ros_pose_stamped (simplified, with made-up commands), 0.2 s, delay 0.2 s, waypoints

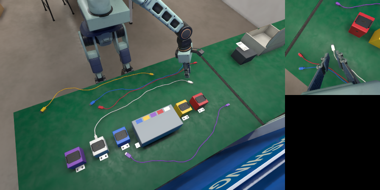R 567 332 75, 26 27 -93, 71 -70 0, 27. Base. Camera 941 -195 764, -44 26 -86, 44 90 5
pose: {position: {x: 0.5671, y: 0.3325, z: 0.0755}, orientation: {x: -0.905, y: -0.380, z: -0.175, w: 0.074}}
gripper: {position: 0.0269}
base: {forward: 0.0000, left: 0.0000, turn_left: 0.000}

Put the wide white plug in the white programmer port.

pose: {position: {x: 0.5767, y: 0.3397, z: 0.0629}, orientation: {x: -0.905, y: -0.380, z: -0.176, w: 0.074}}
base: {forward: -0.0002, left: 0.0005, turn_left: 0.000}
